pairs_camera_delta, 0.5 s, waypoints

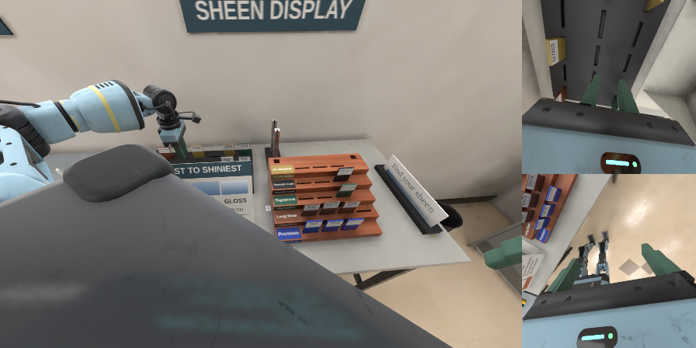R 362 136 207, 0 68 74, 84 40 -37, 110. L -298 -80 668, 0 68 73, 8 73 -68, 31. Base. Head 33 47. Camera 588, 0 -68 -73

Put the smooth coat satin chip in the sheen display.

R: position x=+0 y=+0 z=+0 | L: position x=-137 y=+0 z=+37 rotation rx=+0.1 ry=-0.2 rz=+0.1 | base forward=+0 left=+0 turn_left=+0.0
